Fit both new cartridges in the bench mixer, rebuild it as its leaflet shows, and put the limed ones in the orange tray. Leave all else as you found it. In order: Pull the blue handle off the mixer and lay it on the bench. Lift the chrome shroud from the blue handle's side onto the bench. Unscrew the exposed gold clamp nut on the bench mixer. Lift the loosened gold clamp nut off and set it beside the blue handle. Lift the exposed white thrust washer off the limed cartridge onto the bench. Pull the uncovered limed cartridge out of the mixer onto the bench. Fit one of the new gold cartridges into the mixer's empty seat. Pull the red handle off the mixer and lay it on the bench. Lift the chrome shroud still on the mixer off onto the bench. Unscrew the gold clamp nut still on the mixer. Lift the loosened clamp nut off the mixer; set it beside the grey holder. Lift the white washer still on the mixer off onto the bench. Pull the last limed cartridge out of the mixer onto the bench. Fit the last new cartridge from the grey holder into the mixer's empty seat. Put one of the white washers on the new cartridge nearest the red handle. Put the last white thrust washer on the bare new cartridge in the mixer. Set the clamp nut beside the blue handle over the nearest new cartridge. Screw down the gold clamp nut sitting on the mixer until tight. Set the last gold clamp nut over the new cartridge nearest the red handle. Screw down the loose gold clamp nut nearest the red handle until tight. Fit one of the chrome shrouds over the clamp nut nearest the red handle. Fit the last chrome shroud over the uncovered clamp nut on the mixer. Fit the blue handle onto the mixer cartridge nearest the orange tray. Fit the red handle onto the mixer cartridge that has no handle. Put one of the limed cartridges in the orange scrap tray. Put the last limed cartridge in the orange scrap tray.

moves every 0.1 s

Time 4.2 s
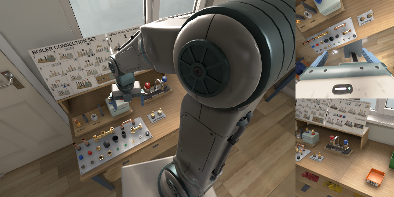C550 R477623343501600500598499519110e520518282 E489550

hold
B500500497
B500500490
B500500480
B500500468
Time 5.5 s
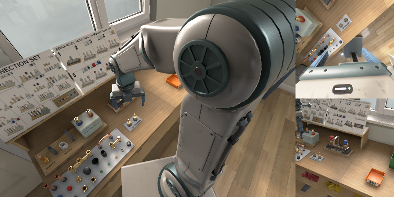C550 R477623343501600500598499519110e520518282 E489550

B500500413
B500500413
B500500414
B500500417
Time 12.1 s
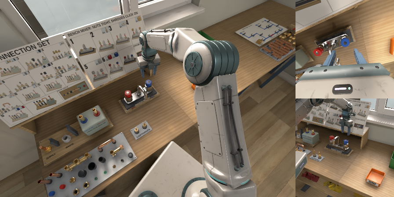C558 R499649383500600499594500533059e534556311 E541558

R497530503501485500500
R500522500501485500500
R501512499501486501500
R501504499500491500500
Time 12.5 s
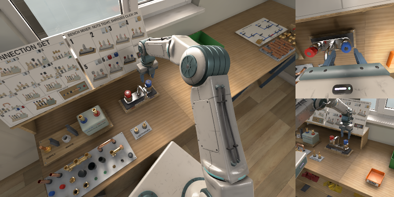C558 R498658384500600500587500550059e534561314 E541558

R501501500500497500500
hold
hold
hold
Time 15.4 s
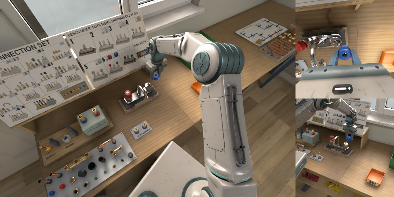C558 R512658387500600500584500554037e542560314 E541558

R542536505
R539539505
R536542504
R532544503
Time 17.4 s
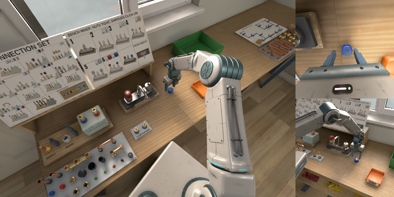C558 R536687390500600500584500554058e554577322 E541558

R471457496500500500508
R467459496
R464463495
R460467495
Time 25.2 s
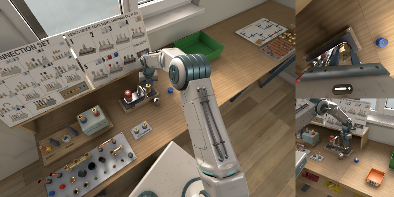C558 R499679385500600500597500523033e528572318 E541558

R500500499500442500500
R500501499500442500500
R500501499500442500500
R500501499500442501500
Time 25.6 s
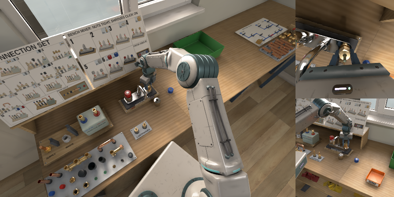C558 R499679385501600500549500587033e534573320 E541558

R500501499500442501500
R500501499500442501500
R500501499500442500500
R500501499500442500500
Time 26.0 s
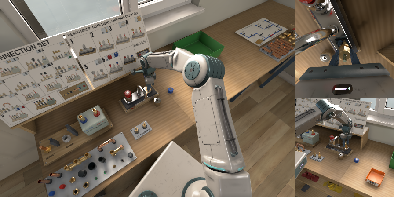C558 R499679385500600500470500595033e540576322 E541558

R500501500500442501500
R500501500500442501500
R500501500501446501500
R500501500500465501500
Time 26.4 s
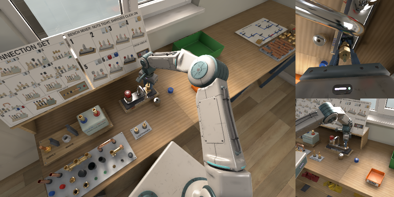C558 R499679385501600500412501547033e545579323 E541558

R500501500500486501500
hold
hold
R500501500500500501512
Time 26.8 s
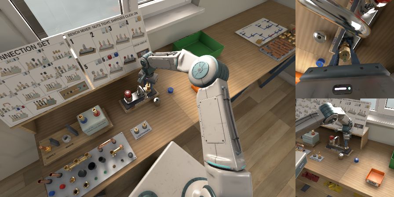C558 R499679385501600500409501542034e546580324 E541558

hold
hold
hold
R500499500500513500500
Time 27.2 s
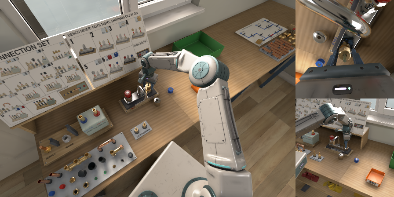C558 R499679385500600500410500543045e547580324 E541558

R500500500500535500500e495496498
R500499500500552500500
R500499500500558500500
R500499500500559500500
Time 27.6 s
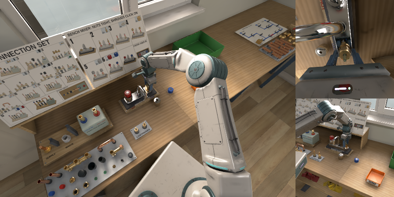C558 R499679385500600500460500592045e543577323 E541558

R500500500499559500500
R500500500499559500500
R500500500500559500500
R500500500500559500500
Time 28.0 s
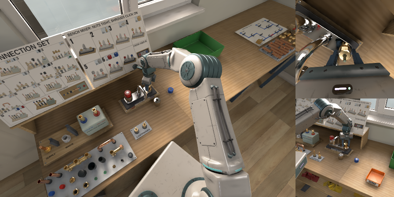C558 R499679385500600500542500591045e537574321 E541558

R500499500500559500500
R500500500499559500500
R500500500499559500500
R501499500500559500500
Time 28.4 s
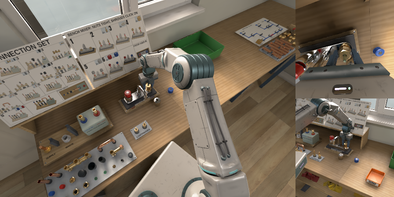C558 R499679385500600500596500530045e530572319 E541558

R501499500500559500500
R500500499500559500500
R500500500500559500500
R500500500500559500500
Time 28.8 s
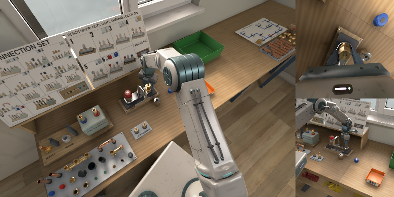C558 R499679385500600500591500458045e523571316 E541558

R500500500500559500500
R500500500500559501500
R501500500500559501500
R501500500500546500500
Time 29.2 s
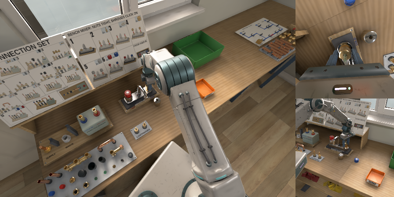C558 R499679385500600500520500402045e516571314 E541558

R500500499500524500500
R500500500500507500500
R501499500
R501499500500500500460
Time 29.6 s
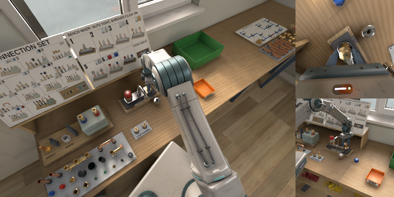C558 R499679385500600500508500400045e514571314 E541558

R500499500500500500460
R500499500500499500460
R500499501500499500490
R500499501500487500490
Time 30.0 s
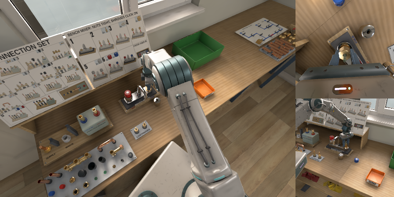C558 R499679385500600500510500400033e515571314 E541558

R500500500500465500490
R500500500500448500500
R500500500500442500500
R500500500501441500500
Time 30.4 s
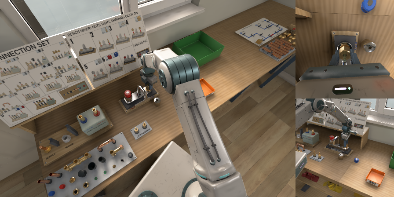C558 R499679385500600500572500431033e520571315 E541558

R500500500501441500500
R500500500501441500500
R500500500500441500500
R500500499500440500500
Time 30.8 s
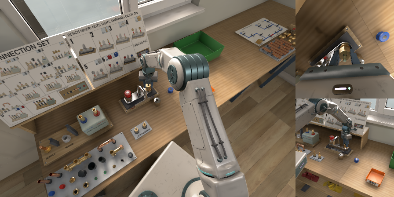C558 R499679385500600500600500508033e526571318 E541558

R500500499500440500500
R500500499500441500500
R500500499500441501500
R500500499500441501500
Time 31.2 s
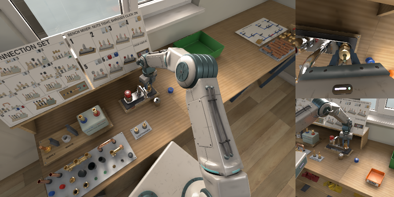C558 R499678385500600500561500579033e533573320 E541558

R500501499500441501500
R500501499500441500500
R500501499500441500500
R500501499500441501500
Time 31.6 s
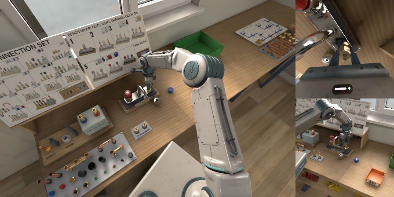C558 R499678385501600500482500598033e539575322 E541558

R500501500500441501500
R500501500500441501500
R500501500500441501500
R500501500500453501500
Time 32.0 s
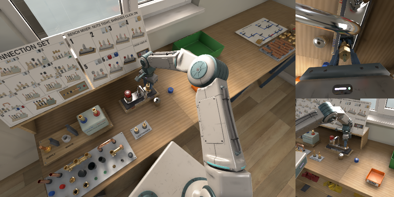C558 R499678385501600500415501553033e545578323 E541558

R500501500500475501500
hold
hold
hold
R500501500500501501512
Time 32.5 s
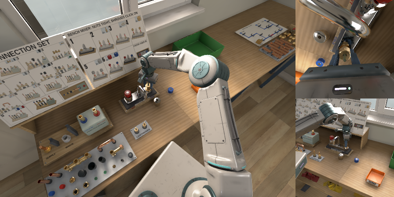C558 R499678385501600500409501542033e546579324 E541558

hold
hold
hold
R500499500500513500500
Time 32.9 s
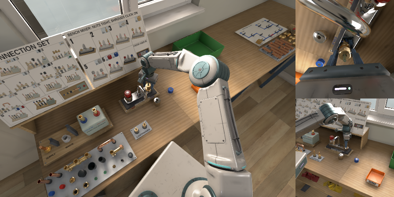C558 R499679385500600500409500543045e547579324 E541558

R500499500500535500500e496496499
R500499500500552500500
R500500500500558500500
R500500500500559500500
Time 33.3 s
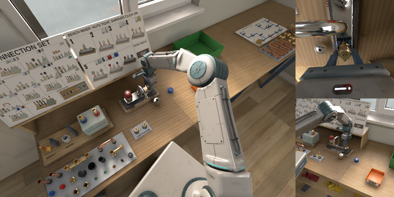C558 R499679385500600500451500587045e543577323 E541558

R500500500499559500500
R500499500499559500500
R500500500500559500500
R500499500500559500500
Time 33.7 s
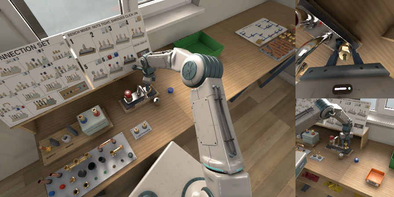C558 R499679385500600500522500598045e537574321 E541558

R500499500499559500500
R500500500499559500500
R500500500500559500500
R501499500500559500500
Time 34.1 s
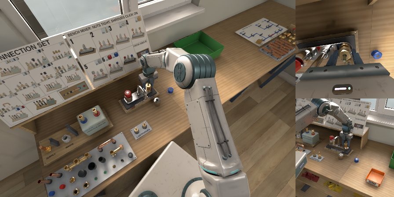C558 R499679385500600500592500539045e531572319 E541558

R501499500500559500500
R500500500500559500500
R500500500500559500500
R500500499500559500500
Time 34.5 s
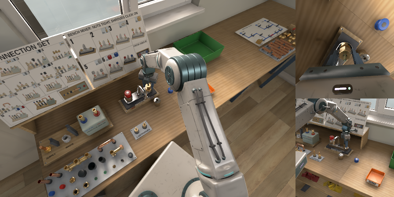C558 R499679385500600500591500458045e524571317 E541558

R501500500500559500500
R500500500500559501500
R500500500500559501500
R501500500500546500500
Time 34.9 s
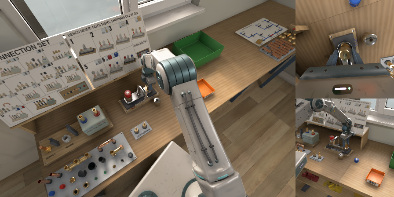C558 R499679385500600500529500404045e517571314 E541558

R500500500500524500500
hold
hold
R500499499500499500460
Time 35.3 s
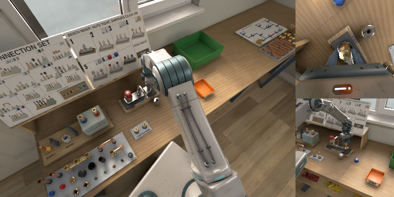C558 R499679385500600500508500400045e515571314 E541558

R500499499500500500460
R500499500500500500466
hold
R500499501500487500500
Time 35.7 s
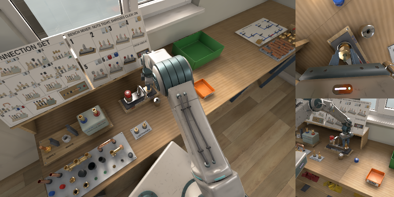C558 R499679385500600500508500400033e515571314 E541558

R500499501500465500500
R500499500500448500500
R500499500500441500500
R500499500500440500500
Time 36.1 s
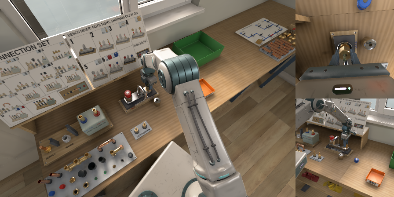C558 R499679385500600500565500424033e520571315 E541558

R500500500501441500500
R500500500501441500500
R500500500501441500500
R500500500501441500500
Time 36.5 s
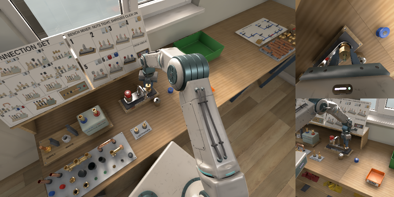C558 R499679385500600499600500497033e527571318 E541558

R500500500501441500500
R500500500501441500500
R500500500501441500500
R500500500501441500500
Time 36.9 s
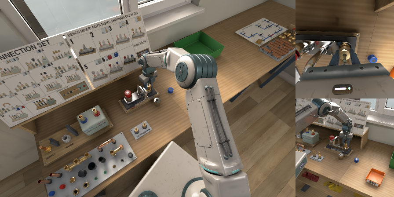C558 R499678385500600499569500572033e533573320 E541558

R500500500501441501500
R500500500501441501500
R500500500501441501500
R500501500501441501500
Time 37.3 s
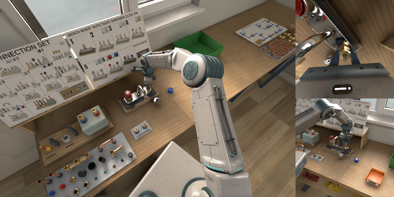C558 R499678385501600499493501600033e540575322 E541558

R500501499501441501500
R500501499501440501500
R500501499500440501500
R500501500500453501500
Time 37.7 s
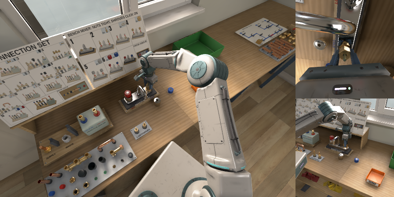C558 R499678385501600500420501561033e545578323 E541558

R500501500500476501500
hold
hold
R500501500500500501512
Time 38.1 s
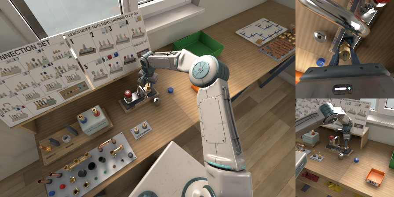C558 R499678385501600500409501542033e546579324 E541558

hold
R500500500
hold
R500499499500504500500
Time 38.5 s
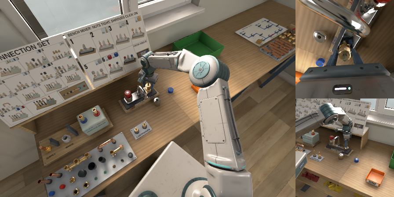C558 R499678385500600500409500542045e547579324 E541558

R500500499500524500500
R500500500500545500500
R500499500500557500500e490493497
R500499500500559500500
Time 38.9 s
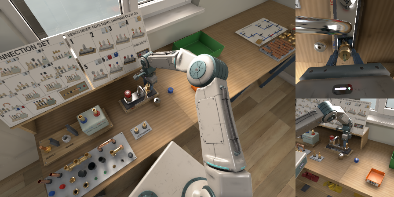C558 R499678385500600500442500582045e544577323 E541558

R501500500500559500500
R500500500500559500500
R500500500499559500500
R500499500499559500500
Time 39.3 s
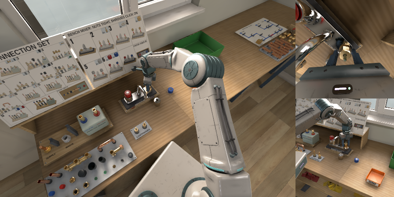C558 R499678385500600500522500597045e538574321 E541558

R500499500500559500500
R500500500500559500500
R500500500500559500500
R500500500500559500500
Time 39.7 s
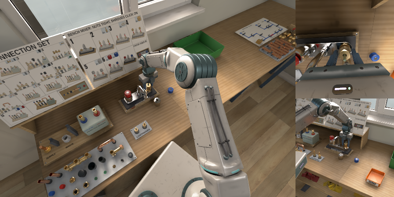C558 R499678385500600500587500549045e531572319 E541558

R500499500500559500500
R501500500500559500500
R501500500500559500500
R500500499500559501500
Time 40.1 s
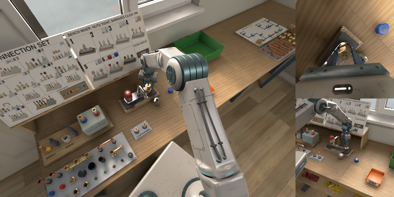C558 R499678385500600500595500467045e524571317 E541558

R500499500500559501500
R500500500500559500500
R500500500500559500500
R500500500500555500500
